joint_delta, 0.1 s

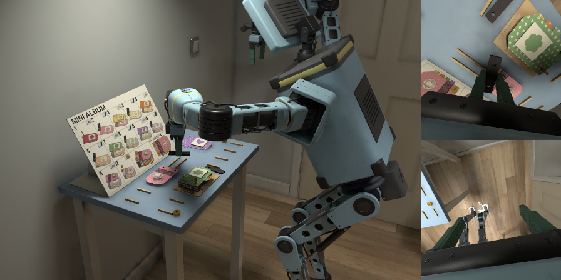R joints 12 137 32 108 -46 81 -144, 439 -305 286, 0 0 -100, 0 -100 0, 110. L joints 136 63 -108 108 95 -83 69, 488 347 85, 0 0 -100, -43 90 0, 21. Torso joints 355. Base. Camera -253 1552 813, 41 -80 -44, -89 -45 0

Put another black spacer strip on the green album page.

R500500500500500500500500 L502592508519486469303490 B500500500
